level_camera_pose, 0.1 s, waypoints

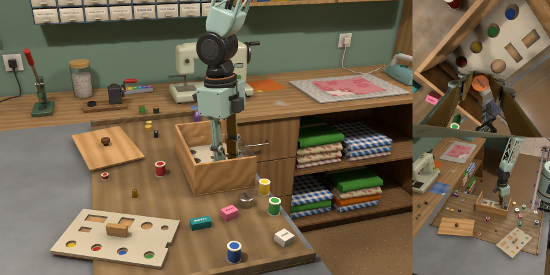R 58 563 982, 9 99 -6, 59 0 81, 49. Camera 622, 0 44 90, 100 0 0
R515641495509599494559500581049

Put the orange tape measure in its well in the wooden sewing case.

R515642495508599494558500581047
